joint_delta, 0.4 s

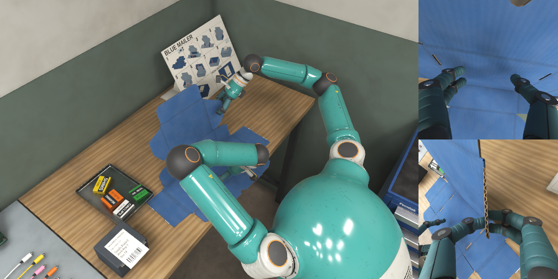R joints 116 77 -59 95 113 -71 96, 594 -144 150, 27 55 -79, 69 -68 -24, 0, tips 0 -9 129, 12 6 132, -12 6 130. L joints 152 40 -100 128 77 -76 39, 436 -16 32, 57 -1 -82, -7 100 -7, 80, tips 0 49 146, 12 -48 147, -12 -48 147. Torso joints 338. Base. Camera -80 635 1053, 47 -52 -72, -74 -67 0

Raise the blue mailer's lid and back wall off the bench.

R495511504512504502502500t500511491i500490492m500491496 L500500500500500500500501t500500500i500500500m500500500
